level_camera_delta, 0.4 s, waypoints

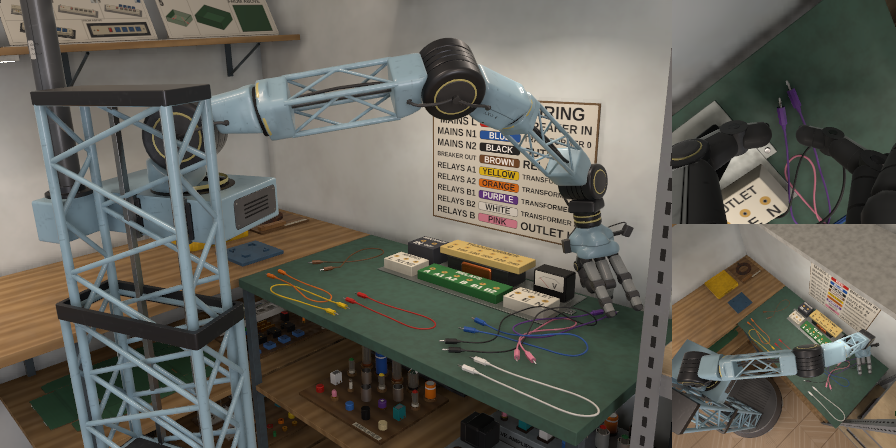R 590 612 1354, 18 98 -4, 6 -5 -100, 25, tips 0 -25 158, 30 125 157, 0 23 160, -30 124 157. Camera 1505, -1 29 96, 100 5 0

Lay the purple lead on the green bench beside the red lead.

R497543497500514520501t500500500i500499500m500500500r500500501
